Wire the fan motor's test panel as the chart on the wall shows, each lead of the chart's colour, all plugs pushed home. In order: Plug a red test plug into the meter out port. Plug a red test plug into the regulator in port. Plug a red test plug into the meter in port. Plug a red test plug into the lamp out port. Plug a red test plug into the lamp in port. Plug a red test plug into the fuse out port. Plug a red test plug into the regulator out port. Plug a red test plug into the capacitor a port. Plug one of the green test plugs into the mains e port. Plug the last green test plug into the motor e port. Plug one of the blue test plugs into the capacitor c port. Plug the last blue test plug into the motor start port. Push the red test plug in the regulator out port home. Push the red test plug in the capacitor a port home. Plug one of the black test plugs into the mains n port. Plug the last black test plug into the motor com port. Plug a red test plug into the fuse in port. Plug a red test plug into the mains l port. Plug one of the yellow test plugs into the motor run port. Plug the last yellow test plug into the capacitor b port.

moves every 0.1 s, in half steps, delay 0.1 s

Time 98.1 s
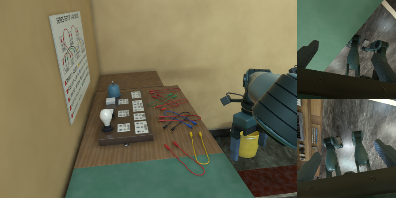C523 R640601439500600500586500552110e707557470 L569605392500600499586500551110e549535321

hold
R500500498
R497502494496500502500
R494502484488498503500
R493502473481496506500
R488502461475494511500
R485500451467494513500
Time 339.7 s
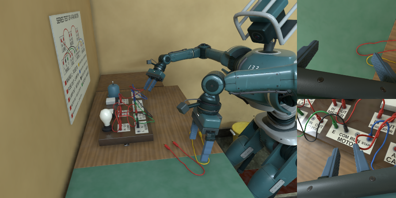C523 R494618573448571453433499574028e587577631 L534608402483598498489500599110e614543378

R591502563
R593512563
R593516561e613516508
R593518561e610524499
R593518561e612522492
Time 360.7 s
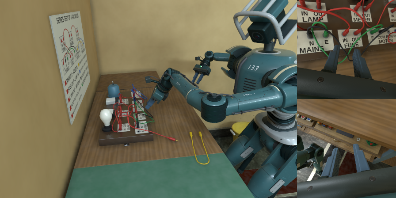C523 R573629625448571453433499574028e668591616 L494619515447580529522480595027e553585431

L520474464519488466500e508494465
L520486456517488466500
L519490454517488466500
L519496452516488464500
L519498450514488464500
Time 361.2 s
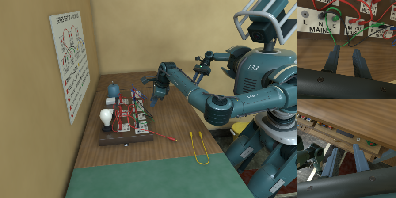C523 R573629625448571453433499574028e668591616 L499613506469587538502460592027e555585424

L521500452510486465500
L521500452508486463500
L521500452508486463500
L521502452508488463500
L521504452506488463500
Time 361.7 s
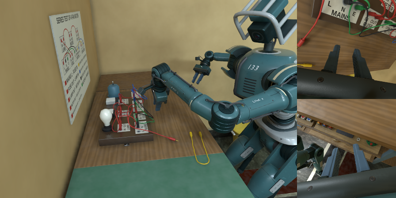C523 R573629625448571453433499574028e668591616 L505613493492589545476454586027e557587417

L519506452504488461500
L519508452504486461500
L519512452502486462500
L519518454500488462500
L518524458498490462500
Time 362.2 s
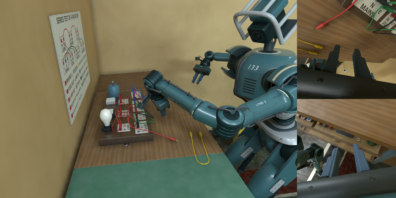C523 R573629625448571453433499574028e668591616 L510614481516585550452463579027e560590412

L514534464498490462500
L511542473496488462500e497510508
L510548481494490462500
L507548485494490462500
L505548489495492466500
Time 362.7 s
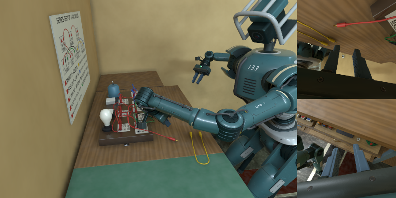C523 R573629625448571453433499574028e668591616 L514623472539577551435484574027e559593414

L503546492495494474500
L502528498497498486500
hold
L500500500
hold
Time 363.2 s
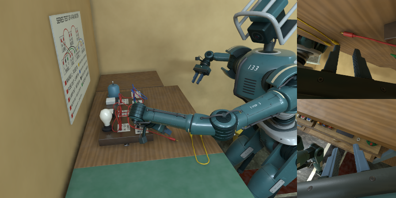C523 R573629625448571453433499574028e668591616 L515632471551569550430500572027e558596420

L500502500500502500500
L503504510496514504500
L506506519495526509500
L507508525495534513500
L508510523495536513500e487480533
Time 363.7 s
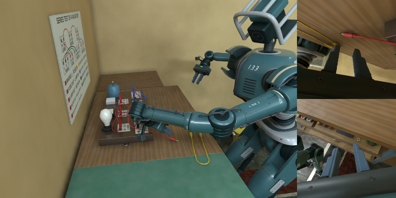C523 R573629625448571453433499574028e668591616 L515633472554572544437499578027e556595423

L508510521493536513500e487474531
L510512519493534513500e489480527
L512516517495534513500e490486523
L513520511495534513500e493488515
L513524505495534513500e495492511
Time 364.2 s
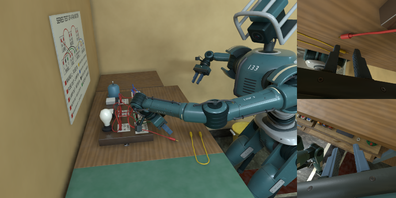C523 R573629625448571453433499574028e668591616 L518636478556580523465498594027e554591431

L514526499493534511500
L514532497495530509500
L512534499497522508500
L508534499498512504500
L506526499
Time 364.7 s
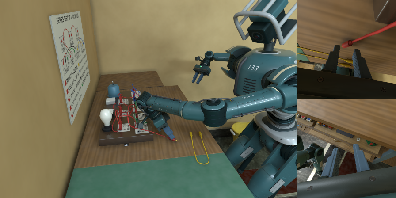C523 R573629625448571453433499574028e668591616 L521643478552585504492500600027e553591432

L504516500
hold
hold
L500500500500500500472
hold
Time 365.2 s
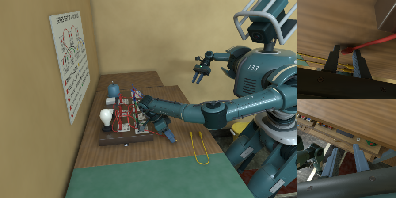C523 R573629625448571453433499574028e668591616 L522647478552585503494500600027e554593432

hold
hold
hold
hold
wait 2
L499474506499500506500
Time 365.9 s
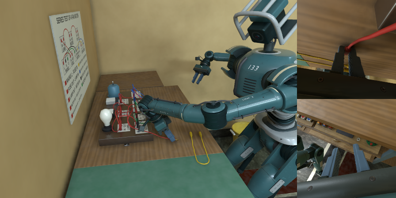C523 R573629625448571453433499574028e668591616 L522647478552585503494500600010e554593432

L499450514499500512500e496460484
L499446532498498522500e496448484
L501462550497498530500e497456492
L501472566496500535500e495466511
L501478570496500537500e496474517
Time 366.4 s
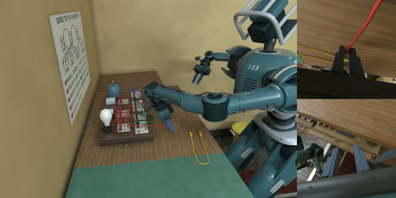C523 R573629625448571453433499574028e668591616 L522637486536593502493501600010e553584429

L497480573498498536500e494470523
L493482569498498536500e495474529
L478482561496498537500e497474532
L463478548496498539500e497474532
L446478522496500539500e498484520
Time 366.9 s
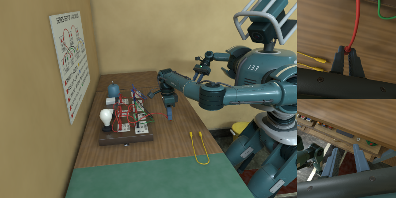C523 R573629625448571453433499574028e668591616 L518632503503600498491502600010e552577436

L438480498498500538500
R500500500 L433484479498498538500
L434486469498498538500
L436488462498500536500
L438490460496500537500
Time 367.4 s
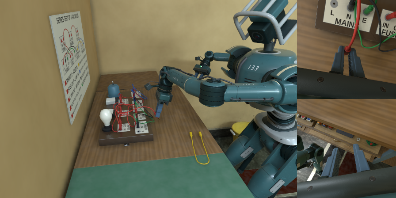C523 R573629625448571453433499574028e668591616 L502628500469595495490502599010e552573436

L440490460496498539500
L440490460498498538500e507490469
L440494460498500538500
L442500462498500536500
L457516470499498528500
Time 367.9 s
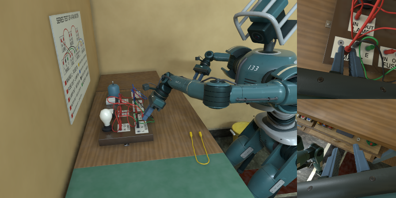C523 R573629625448571453433499574028e668591616 L486626490439579493489501599010e554572428

L474526483500500518500
L489520493499500510500
hold
hold
L500500500
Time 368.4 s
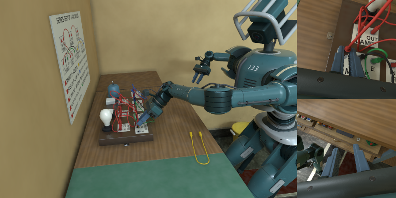C523 R573629625448571453433499574028e668591616 L482629487430571492489500599010e554575425

hold
hold
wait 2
L500508500
L498514500
L498518500
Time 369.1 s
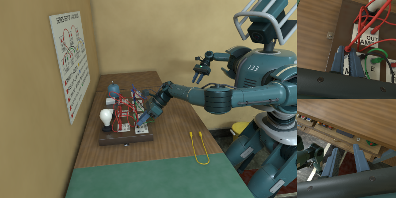C523 R573629625448571453433499574028e668591616 L482630487431572492489500599010e554576425

L500514500
L500510500
L500504500
hold
hold
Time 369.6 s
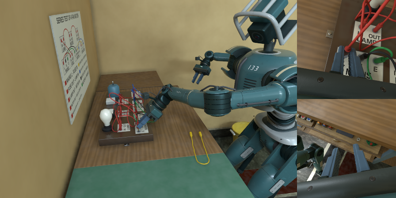C523 R573629625448571453433499574028e668591616 L481633487431572492489500599010e554578426

L502502500
L502504500
L500508500
L500510500
L500510500
L500508500
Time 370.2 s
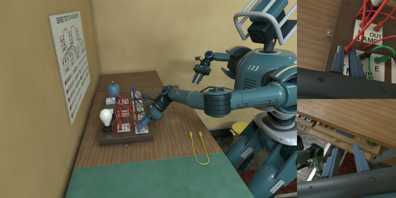C523 R573629625448571453433499574028e668591616 L482635487431571492489500599010e554578426

L500508500
hold
hold
L500516500
L500526500
L500532500e500510502
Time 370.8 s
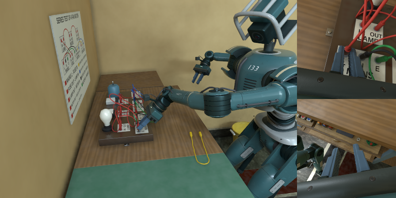C523 R573629625448571453433499574028e668591616 L482635487430571492489500599010e554579426

L500532500e500510502
L500534500e500512502
L500530500
hold
L500528500
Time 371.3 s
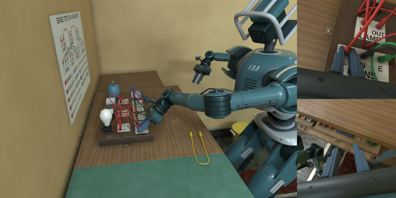C523 R573629625448571453433499574028e668591616 L482638487429570492488500599010e554580427

L500518500
L500508500
L500502500
L500498500
L500496500
hold
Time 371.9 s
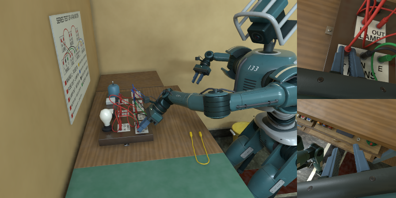C523 R573629625448571453433499574028e668591616 L482638487431571492489500599010e554580426

hold
L502496500500500502517
hold
hold
hold
hold
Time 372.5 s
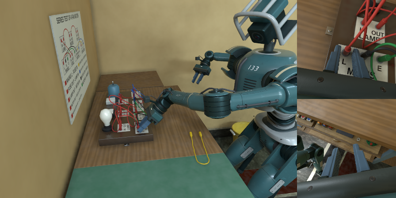C523 R573629625448571453433499574028e668591616 L482637487430571492489500599027e554580426

hold
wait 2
L522478502
L545456505502500498500
L557440506512496497500e509462473
L557438504523492494500
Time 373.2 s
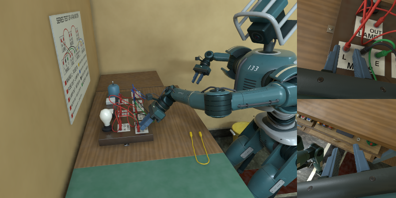C523 R573629625448571453433499574028e668591616 L486633487430571492489500599027e554577424

L550444493531488489500
L544452477533488487500
L540470460535486486500
L541486446535486486500
L540498440535486484500
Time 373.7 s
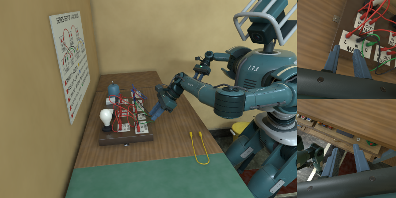C523 R573629625448571453433499574028e668592616 L499620484437577505478476595027e560573410

L540498438532486483500e556514418
L542500437532486481500e559510428
L542500437532484481500e565510429
L542502437530484479500
L540498440530486479500
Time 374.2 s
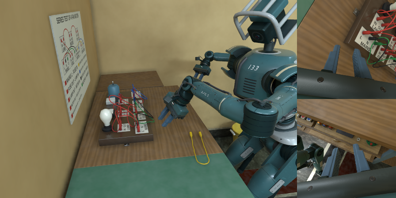C523 R573629625448571453433499574028e668591616 L510620467448582522461454580027e575577390

L540500440530486479500
L540502438528484477500
L540502440526484475500
L540502440526484475500
L540500440525486473500
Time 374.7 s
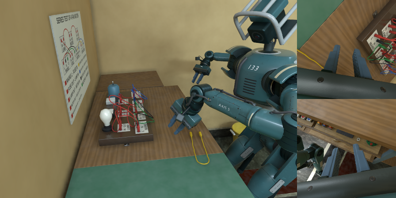C523 R573629625448571453433499574028e668591616 L520620451460584537441446559027e593580376

L540500438525486473500
L540500438523484471500
L542502437523484471500
L540500440521486470500
L540500440521486470500
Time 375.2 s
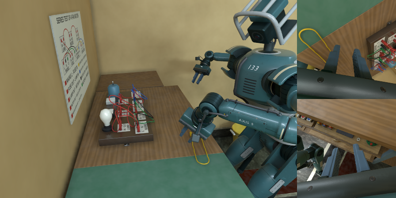C523 R573629625448571453433499574028e668591616 L531619435474582551421452538027e610581370

L540500440519486468500
L540500438519486468500
L540500438519486468500
L540500438517488466500
L542502439515488466500
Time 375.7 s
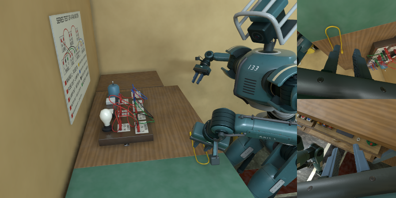C523 R573629625448571453433499574028e668591616 L541619419489577563406471519027e621581368

L540502442515488466500
L537500446513490469500
L529500453509492473500
L517502472504496483500
L507502491501498494500
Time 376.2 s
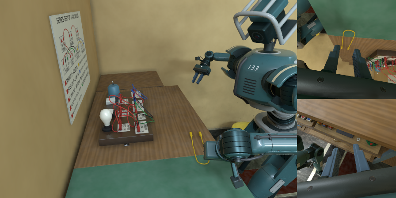C523 R573629625448571453433499574028e668591616 L551619405503570571400497507027e625581368

hold
hold
hold
B501497500
B501494500
L498498500 B500490500
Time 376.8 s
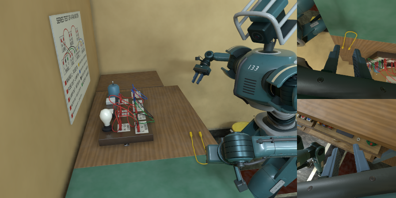C523 R573629625448571453433499574028e668591616 L552620404504569572400500506027e625581368

B500486500
B500481500
B500477500
B500474500
B500471500
